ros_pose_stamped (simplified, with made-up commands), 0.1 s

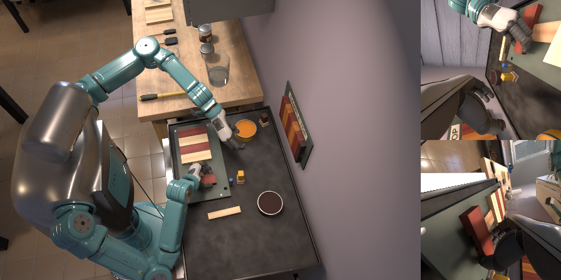R 462 -51 995, 56 -1 -83, 2 100 0, 34, tips 14 22 124, 21 71 125, 4 72 125. L 597 43 1097, 64 1 -77, -1 100 0, 52, tips 15 -13 124, 21 -80 125, 4 -81 125. Base. Camera 465 -576 2126, 2 52 -85, 98 -16 -7
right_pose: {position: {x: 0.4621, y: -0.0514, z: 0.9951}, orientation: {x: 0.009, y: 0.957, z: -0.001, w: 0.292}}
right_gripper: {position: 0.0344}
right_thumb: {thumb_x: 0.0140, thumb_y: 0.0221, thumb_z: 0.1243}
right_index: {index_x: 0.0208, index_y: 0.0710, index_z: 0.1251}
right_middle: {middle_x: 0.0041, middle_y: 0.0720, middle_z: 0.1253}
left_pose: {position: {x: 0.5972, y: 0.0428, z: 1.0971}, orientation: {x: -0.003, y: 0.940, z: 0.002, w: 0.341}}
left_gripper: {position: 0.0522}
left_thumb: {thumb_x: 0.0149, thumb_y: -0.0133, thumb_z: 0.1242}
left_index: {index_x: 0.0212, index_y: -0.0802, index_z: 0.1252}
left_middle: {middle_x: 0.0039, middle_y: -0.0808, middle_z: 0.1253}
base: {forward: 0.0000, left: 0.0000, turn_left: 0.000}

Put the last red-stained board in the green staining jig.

right_pose: {position: {x: 0.4616, y: -0.0182, z: 0.9941}, orientation: {x: 0.009, y: 0.957, z: -0.001, w: 0.291}}
right_gripper: {position: 0.0199}
right_thumb: {thumb_x: 0.0155, thumb_y: 0.0356, thumb_z: 0.1213}
right_index: {index_x: 0.0209, index_y: 0.0630, index_z: 0.1235}
right_middle: {middle_x: 0.0041, middle_y: 0.0670, middle_z: 0.1243}
left_pose: {position: {x: 0.5973, y: 0.0431, z: 1.0969}, orientation: {x: -0.003, y: 0.940, z: 0.002, w: 0.341}}
left_gripper: {position: 0.0523}
left_thumb: {thumb_x: 0.0150, thumb_y: -0.0129, thumb_z: 0.1242}
left_index: {index_x: 0.0213, index_y: -0.0806, index_z: 0.1251}
left_middle: {middle_x: 0.0039, middle_y: -0.0807, middle_z: 0.1252}
base: {forward: -0.0001, left: -0.0002, turn_left: 0.000}
